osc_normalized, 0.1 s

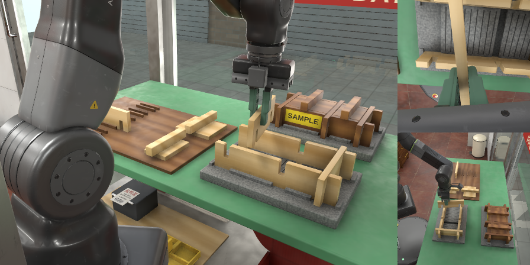R 355 -290 151, 0 1 -100, -35 -94 -1, 11. Base. Camera -330 -223 431, 90 7 -42, 8 -100 1

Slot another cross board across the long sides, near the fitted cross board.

[-0.047, -0.120, -0.016, 0.000, 0.008, -0.087, 0.99, 0.000, 0.000, 0.000]
